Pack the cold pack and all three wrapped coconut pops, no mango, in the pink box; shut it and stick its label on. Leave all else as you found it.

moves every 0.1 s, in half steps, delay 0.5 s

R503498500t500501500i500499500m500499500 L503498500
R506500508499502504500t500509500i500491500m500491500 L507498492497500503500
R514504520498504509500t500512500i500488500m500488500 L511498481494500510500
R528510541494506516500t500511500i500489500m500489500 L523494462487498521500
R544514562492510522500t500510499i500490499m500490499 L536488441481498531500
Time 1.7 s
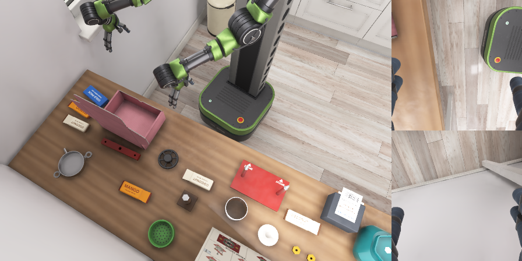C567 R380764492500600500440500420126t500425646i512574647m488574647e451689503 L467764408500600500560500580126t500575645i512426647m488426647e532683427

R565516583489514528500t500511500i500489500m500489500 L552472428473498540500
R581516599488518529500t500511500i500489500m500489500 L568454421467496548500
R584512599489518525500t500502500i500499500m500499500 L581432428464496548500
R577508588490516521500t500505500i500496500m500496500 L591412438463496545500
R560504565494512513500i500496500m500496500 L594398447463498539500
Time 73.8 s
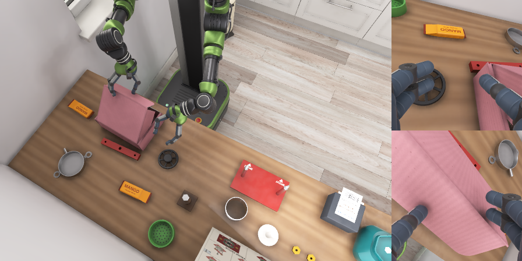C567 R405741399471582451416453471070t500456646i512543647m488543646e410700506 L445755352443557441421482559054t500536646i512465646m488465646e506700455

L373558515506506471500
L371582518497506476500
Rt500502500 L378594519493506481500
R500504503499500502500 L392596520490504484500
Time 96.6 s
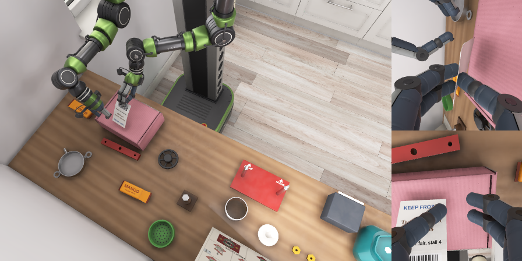C567 R383751376500600500414500550024t500479645i512520646m488520646e404694463 L405747387456547424524588540000t500508644i512495646m488494646e510700442

R511540502 L508522515
R504528501 L505514510
hold
hold
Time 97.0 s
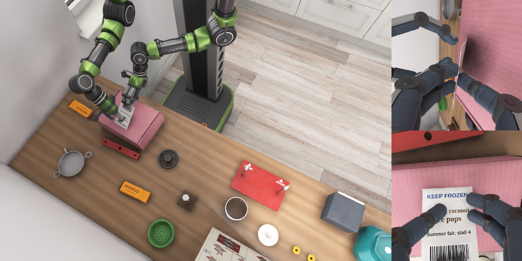C567 R396759375500600500414500550024t500479645i512520646m488520646e408696465 L407755390456547424524588540000t500508644i512495646m488494646e512700442

hold
Rt500499501
hold
Rt500498501
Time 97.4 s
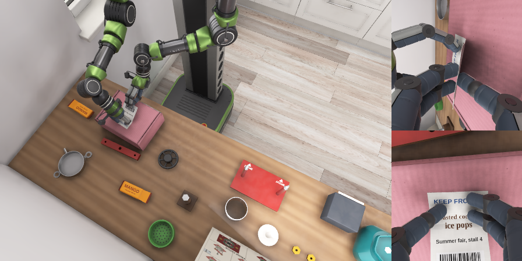C567 R399766375500600500414500550023t500479645i512520646m488520646e409696465 L409760392455547424524588540000t500508644i512495646m488494646e513700442

hold
hold
Rt500497501 L499498502
hold
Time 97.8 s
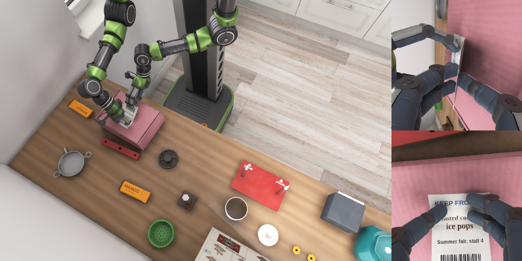C567 R399766375500600500414500550023t500480645i512520646m488520646e409696465 L409760392455547424524588540000t500508644i512495646m488494646e513700442

hold
R502506501i500501501 Lt500497499i500504498m500503499
R502508501m500501501 L499498502t500499500i500501500m500501500
R502510501t500496501 Lt500502500i500499500m500498500
R500512503 L500498500t500503500i500497500m500497500
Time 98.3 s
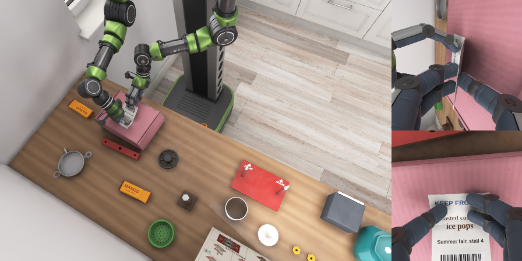C567 R399766375500600500414500550023t500480645i512520646m488520646e408696465 L409760392455547424524588541000t500508644i512495646m488494646e512700442

Lt500504500i500496500m500496500
L502500501t500506500i500492500m500494500
L503500505t500507500i500493500m500494500
Ri500502501m500500499 L506500508t500507500
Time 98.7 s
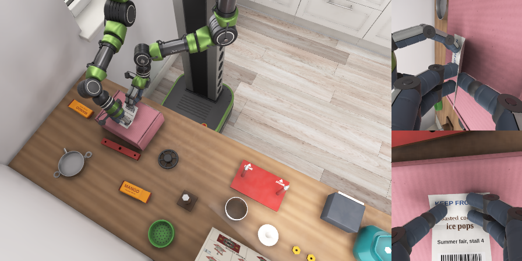C567 R399766375500600500414500550023t500480645i512520646m488520647e408696465 L409760392455547424524588540000t500508645i512495646m488494646e512700442

L506500511t500505501m500497501
Rt500498501 L508498512
L509498514i500499500
Rm500500501 L508498515t500498499
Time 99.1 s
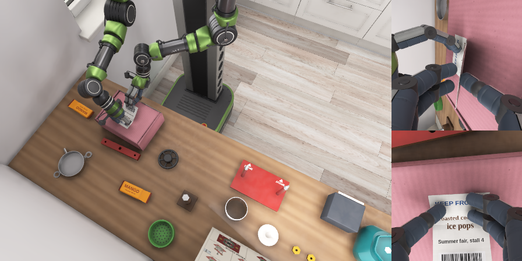C567 R399766375500600499414500551025t500478645i512520646m488520647e408695465 L408760392455547424524588540005t500513645i512491646m488490646e512700442

L511498518t500497499
Rt500498501 L513498522t500495498
Rt500499501 L511498520
Ri500502501 L511498518t500496499
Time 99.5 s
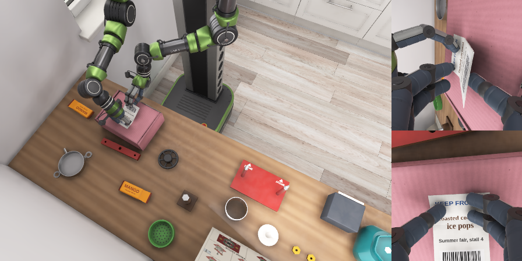C567 R399766375500600499414500551024t500478645i512520646m488520646e408696465 L409760393455547424524588540018t500521646i512486646m488485646e513700443

Rm500501500 Lt500496499
hold
L503498505t500496499
Ri500502501
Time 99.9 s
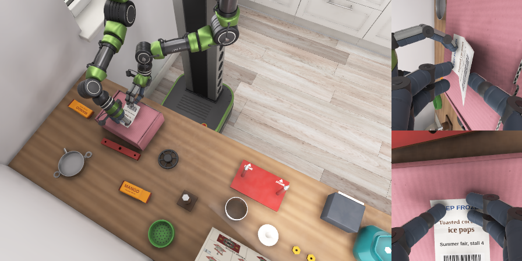C567 R399766374500600499414501550024t500478645i512520646m488519646e408695465 L410760395455547424524588540018t500520646i512485646m488485647e514700443

Lt500497499
hold
R500506506m500502501
R502500507 L499498502
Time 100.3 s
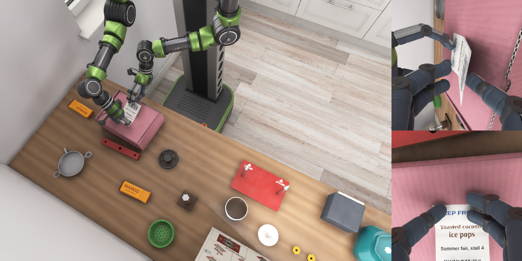C567 R399766374500600499414501550023t500479645i512520647m488519646e408695465 L411760397456547424524588540016t500518646i512485646m488485647e516700443

R505494512t500498501i500503501 Lt500499499
R510490519t500498501 L498498499
R513490525500500500500
R515494526t500501500i500499500m500499500 L500498500t500501500
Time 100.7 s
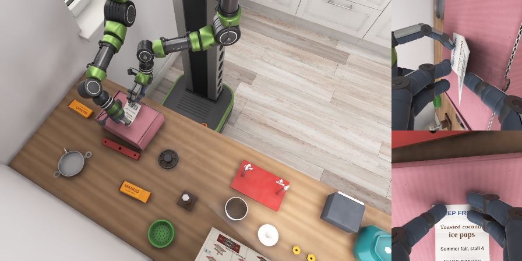C567 R399766374500600499414501550023t500479645i512520647m488519646e408695465 L412760397456547424524588540014t500516646i512485646m488485647e516700443

R513504522t500501499i500498499
R510512516 Lt500502501
R505516507t500501499
R503516503
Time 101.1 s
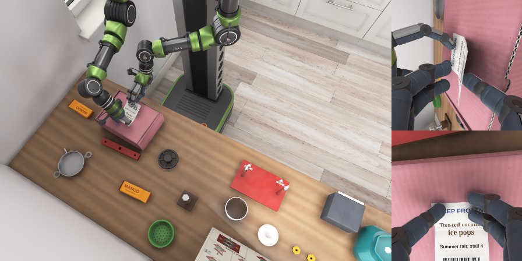C567 R399766375500600500414500550027t500478646i512522647m488521647e409696466 L411760397455547424524588541013t500515645i512485646m488485647e516701443

R503516503
hold
hold
hold
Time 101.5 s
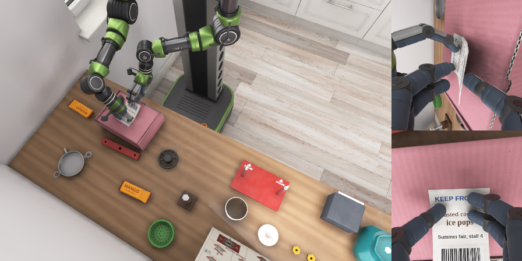C567 R401766379500600500414500550025t500478646i512521647m488520647e410697470 L411760397455547424524588540014t500516645i512485646m488485647e516701443

hold
Rt500504499i500497500m500496499
Rt500507498i500494499m500493498 L501500498
Rt500509497i500493498m500492498
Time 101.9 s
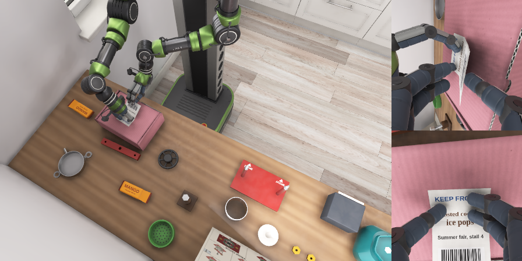C567 R401767379500600499414500550025t500479645i512521646m488520647e410697470 L411760397455547424524588540015t500517646i512485646m488485647e515700443

hold
Rt500502500i500495500m500499500
Rt500498501i500499501m500502501
Rt500496502i500500502 L502500501
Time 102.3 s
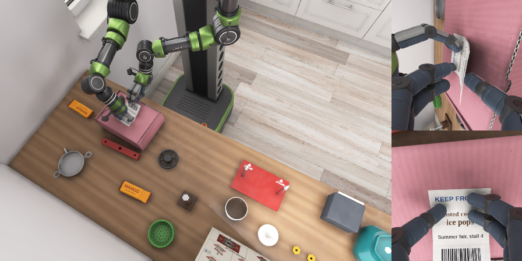C567 R401767379500600499414500550024t500479645i512521646m488520646e410697470 L411760397455547424524588540015t500517646i512485646m488485647e515700443

Rt500495502i500501502m500504502
R503512503t500494502i500502502
R503514503
R503516503m500504501
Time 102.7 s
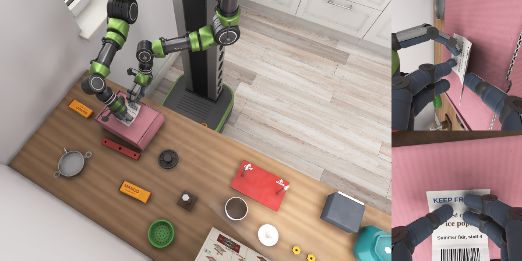C567 R401767379500600499414500551011t500487642i512516644m488514644e410697470 L411760396455547424524588540015t500517646i512485646m488485647e515701443

R503520503t500495502
R503522503
Ri500502502 L502500501
Rm500504502 L503500503
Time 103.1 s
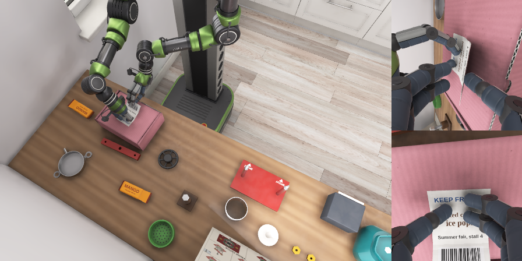C567 R401767379500600499414500551013t500485643i512517645m488515645e410697470 L411760396455547424524588540015t500517646i512485646m488485647e515700443

L503500505
L506500508
L508500509
L508498512
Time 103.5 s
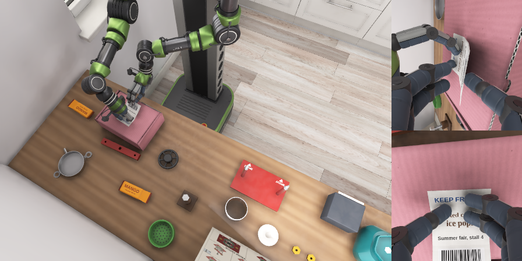C567 R401767379500600499414500551014t500485643i512517645m488515645e410697470 L411760397455547424524588540015t500517646i512485646m488485647e515700443

L509498514
L510498516t500497498
Rt500494502 L513498519t500496498
L513498522t500495497
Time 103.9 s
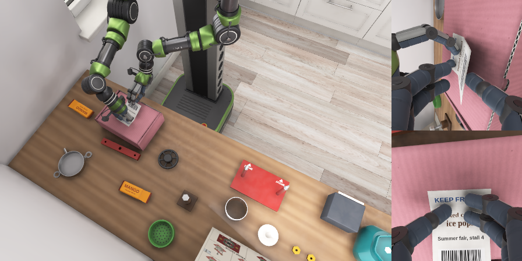C567 R401767379500600499414500551014t500485643i512517645m488515645e410697470 L411760397455547424524588540016t500519646i512485646m488485647e516700443

L513496519t500497499
L506500511
L503500503t500500501
hold
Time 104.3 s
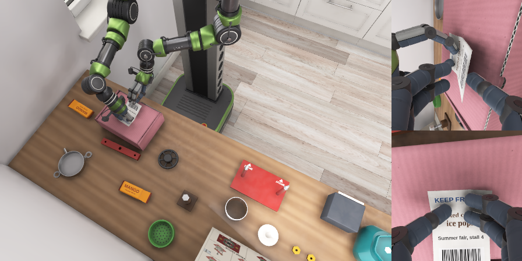C567 R401767379500600499414500551014t500485643i512517645m488515645e410697470 L412760398455547424524588540018t500520647i512485646m488485647e517700443

hold
hold
hold
L500500497
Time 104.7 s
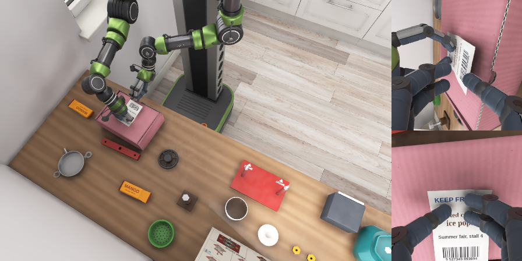C567 R401767379499600499414500551014t500485643i512517645m488515645e410697469 L414760401455547424524588540014t500516645i512485646m488485647e519700443

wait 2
L505500507t500508500i500491500m500492500
R503520505 L514498515t500517500i500483500m500483500
R503516505 L533490523t500519500i500480500m500480500
R505512510 L551484523t500514500
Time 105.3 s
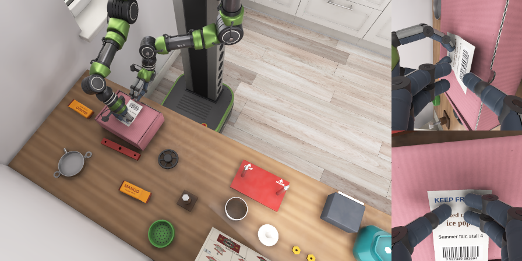C567 R401767379500600499414500551014t500485643i512517645m488515645e410697469 L414760401455547424524588540014t500516646i512485646m488485647e519700443

R511510518 L573474516
R518508529 L588466505
R523508538 L600458489m500499500
R524510545 L603452476
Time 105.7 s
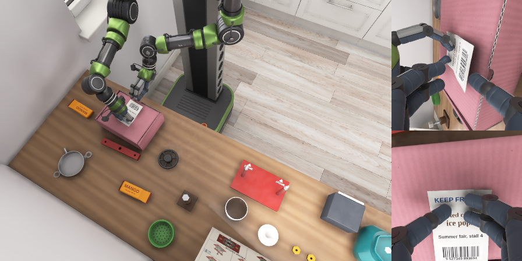C567 R401767379500600499414500551014t500485643i512517645m488515645e410697469 L415759403455547424524588540035t500527646i512475646m488475647e519700443

R524510545 L604448466
R523510547 L598448460
R523510544 L584454464
R523510544 L566464470
